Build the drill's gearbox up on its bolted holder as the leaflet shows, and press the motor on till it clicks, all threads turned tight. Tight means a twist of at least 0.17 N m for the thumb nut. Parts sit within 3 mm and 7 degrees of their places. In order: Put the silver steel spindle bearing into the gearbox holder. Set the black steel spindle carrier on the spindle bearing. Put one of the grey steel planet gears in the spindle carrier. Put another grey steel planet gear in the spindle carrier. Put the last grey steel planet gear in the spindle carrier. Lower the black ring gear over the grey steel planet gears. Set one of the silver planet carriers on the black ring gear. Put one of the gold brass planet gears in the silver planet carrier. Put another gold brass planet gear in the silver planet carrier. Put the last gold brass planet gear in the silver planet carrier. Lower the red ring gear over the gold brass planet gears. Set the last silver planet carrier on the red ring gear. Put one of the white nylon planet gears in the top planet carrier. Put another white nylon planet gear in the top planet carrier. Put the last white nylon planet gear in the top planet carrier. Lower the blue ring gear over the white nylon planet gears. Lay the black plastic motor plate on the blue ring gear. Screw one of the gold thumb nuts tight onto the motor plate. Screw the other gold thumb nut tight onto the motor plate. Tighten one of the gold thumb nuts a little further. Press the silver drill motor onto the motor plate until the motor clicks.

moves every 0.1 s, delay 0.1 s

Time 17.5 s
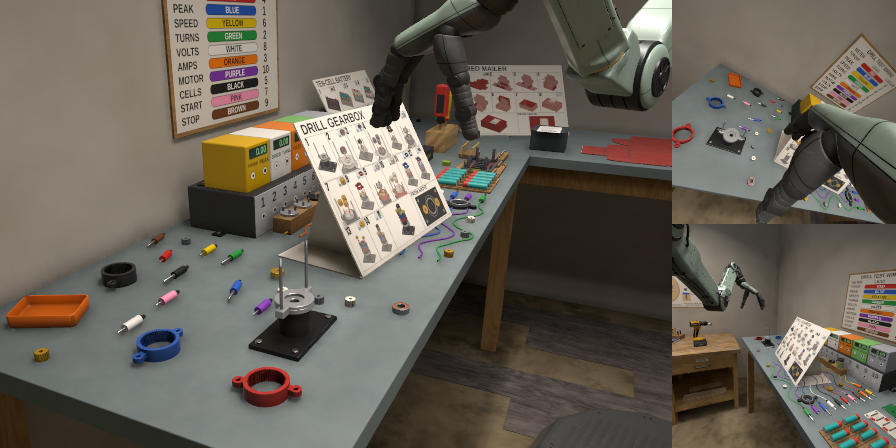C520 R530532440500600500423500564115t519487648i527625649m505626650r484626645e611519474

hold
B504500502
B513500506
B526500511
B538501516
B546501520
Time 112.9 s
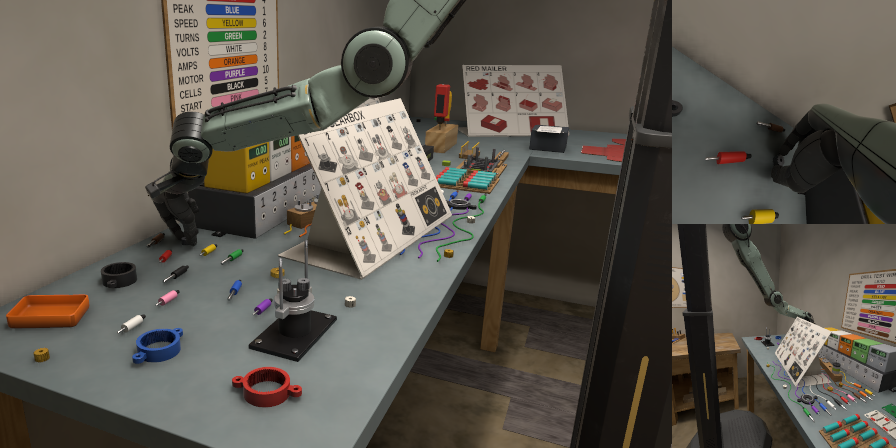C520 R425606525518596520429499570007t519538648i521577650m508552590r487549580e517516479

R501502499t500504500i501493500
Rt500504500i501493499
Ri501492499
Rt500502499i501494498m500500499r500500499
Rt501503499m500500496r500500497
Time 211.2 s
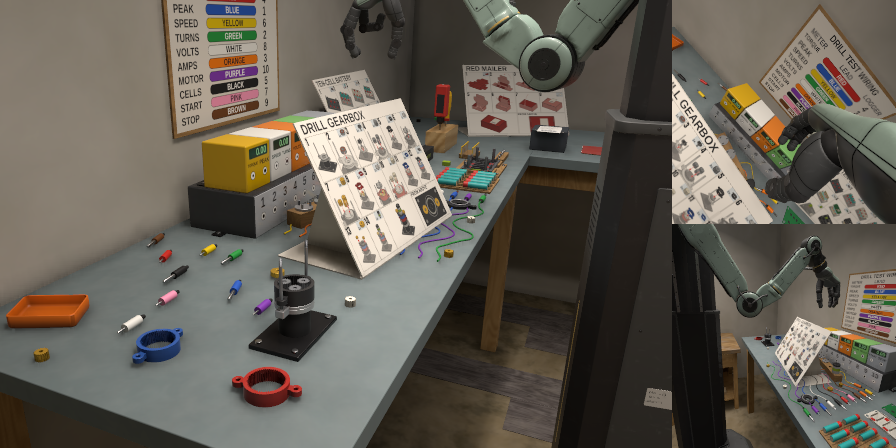C520 R523517580501599513403498525060t519516649i531596650m508596650r487549579e604519534

B556500501
B558500501
B558500500
B556500500
R500500499 B552500500
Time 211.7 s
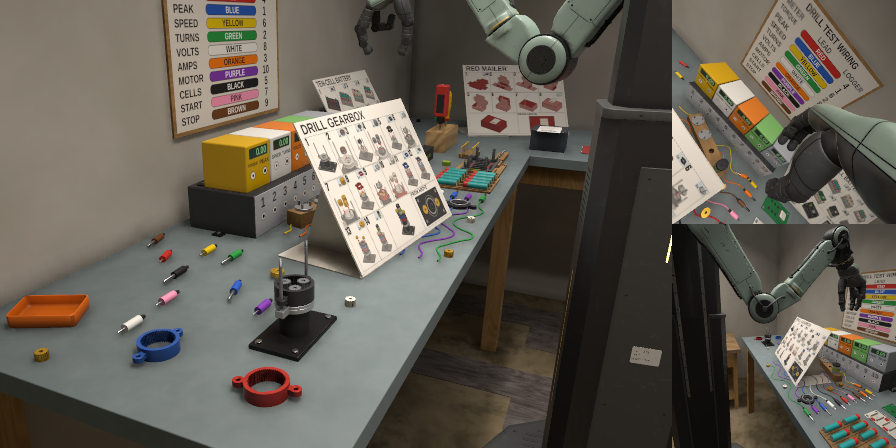C520 R531517607501599513403498525060t519516649i531596650m508596650r487549579e611519558

B547500500
B540500500
B532500500
B523500500
B513500500
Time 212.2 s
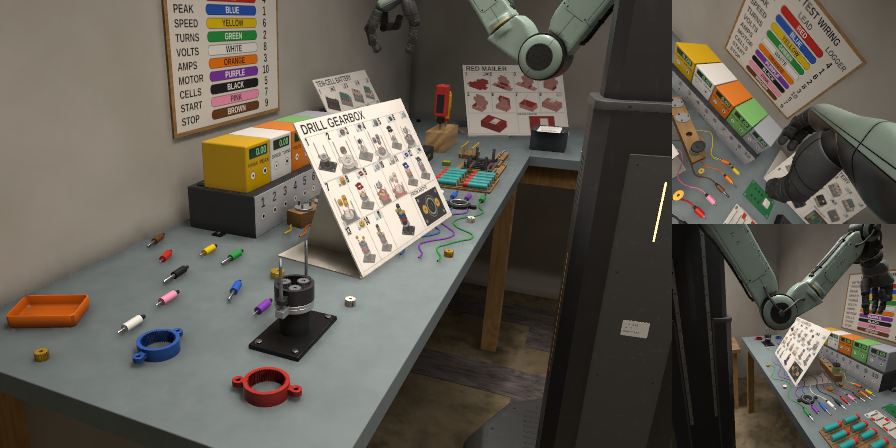C520 R538517629501599512403498525060t519516649i531596650m508596650r487549579e618519581

B506500501
B507500505
B514500514
B523500525
R501501504 B532501535
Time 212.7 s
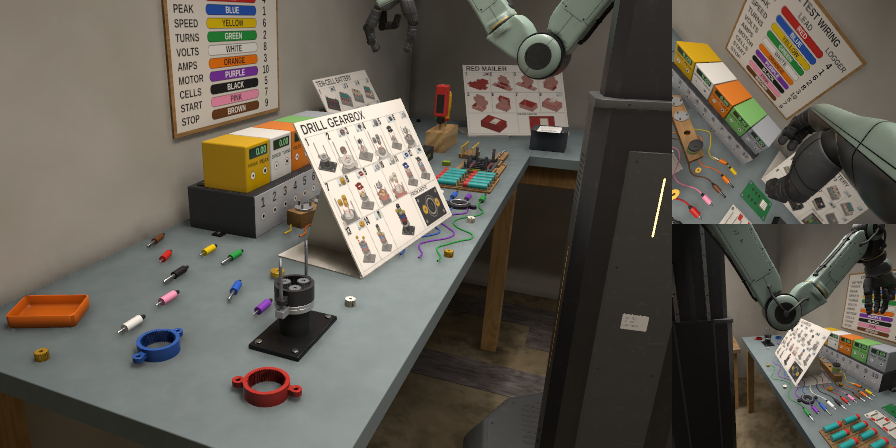C520 R536516630500599513402498520060t519516649i531596650m508596650r487549579e618519589

B540501544
B546502550
B551503555
R499500499 B555503560
B558504561
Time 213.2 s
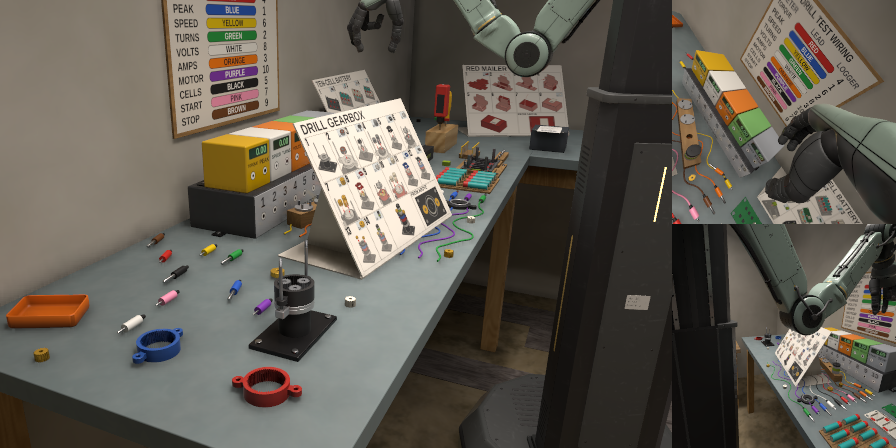C520 R525516631498599513400498503060t519516649i531596650m508596650r487549579e615519602

B560504563
B559504561
B558503560
B555503557
B551503556
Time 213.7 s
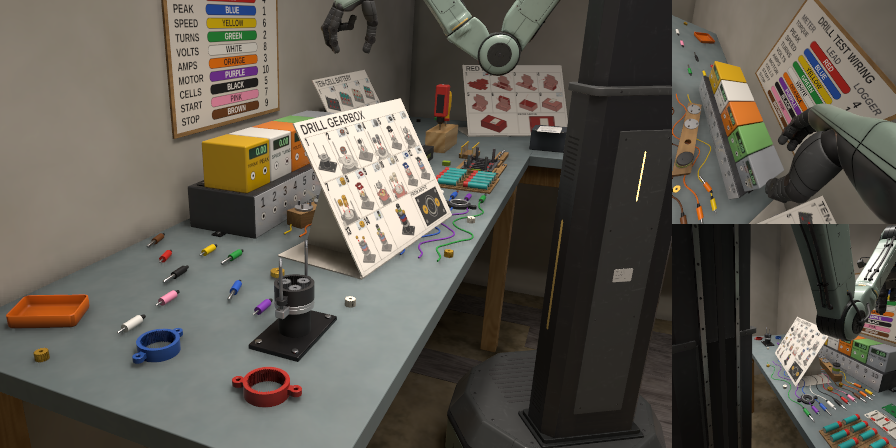C520 R510517631496599511402498479060t519516649i531596650m508596650r487549579e607520622

B545503549
B539502541
R499502503 B533502532
B525501524
R503499500 B516501515
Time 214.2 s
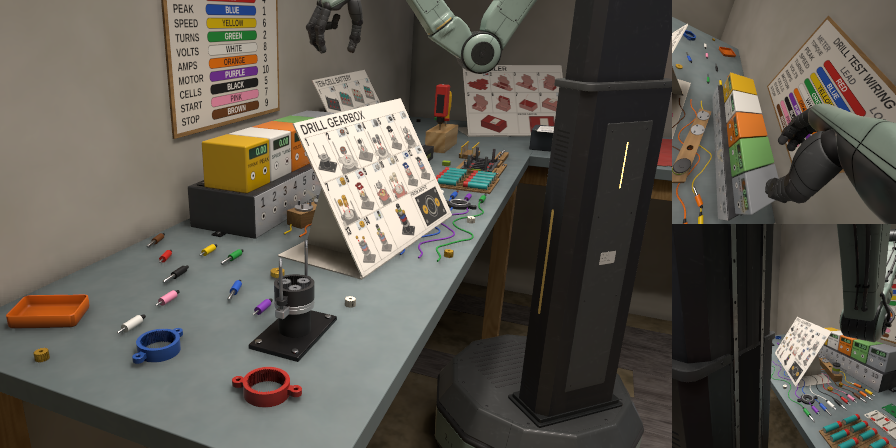C520 R501517626494599511407498463060t519516649i531596650m508596650r487549579e596520635

B507501507
hold
hold
hold
hold
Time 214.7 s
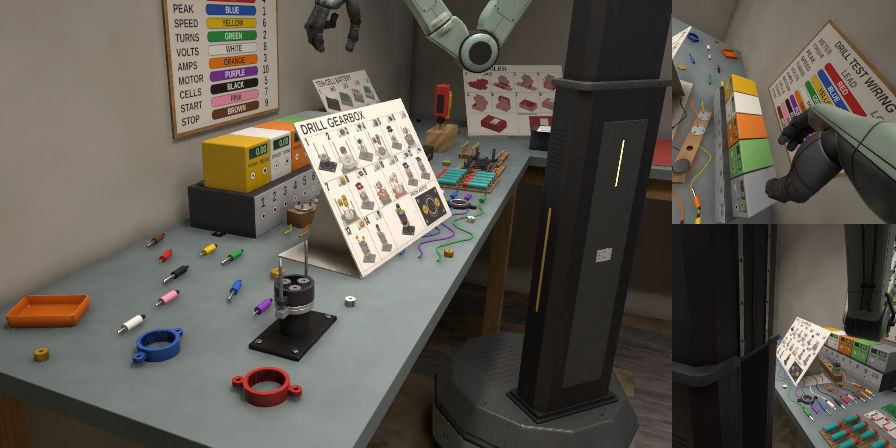C520 R501516625493599511408498461060t519516649i531596650m508596650r487549579e594520638

R501501502
hold
hold
hold
hold
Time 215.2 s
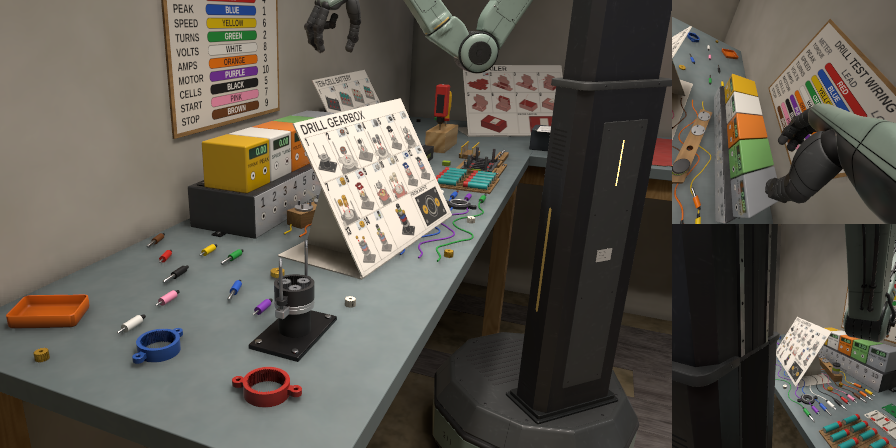C520 R501517625493599511408498461060t519516649i531596650m508596650r487549579e595520638

hold
R501504501e494499497
R502510500e494506498
R502517500e494513498
R501523501e495517498
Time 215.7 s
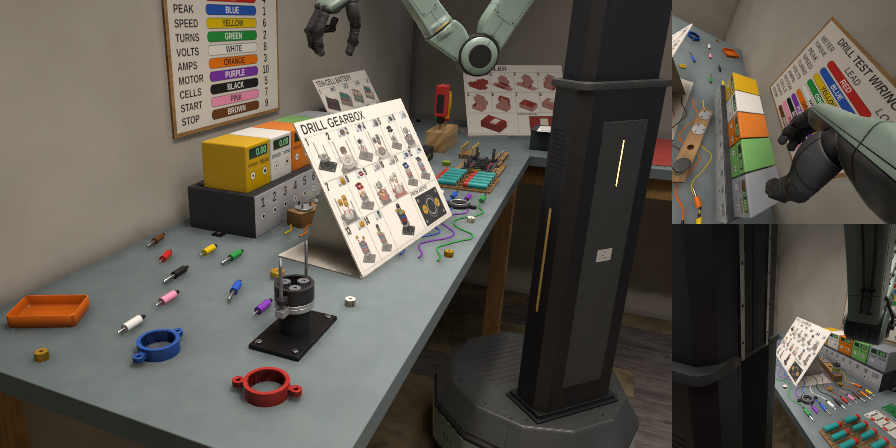C520 R501521625493599511408498461060t519516649i531596650m508596650r487549579e595524638

R501526501e497518498
R501523501e496517498
R501519501e493516498
R501519501e492516498
R502520501e494517498
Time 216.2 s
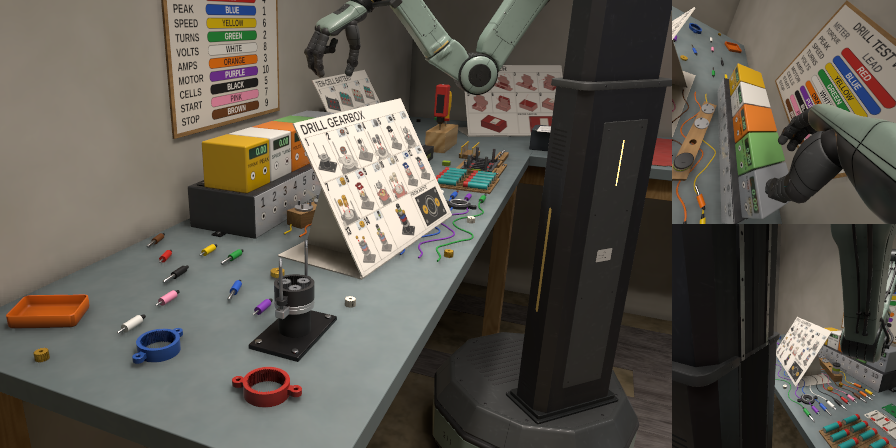C520 R501532625493599511408498461060t519516649i531596650m508596650r487549579e596534638

R501520501e494516498
R501518501e493515498
R501514501e490514498
R501507500e490507498
hold
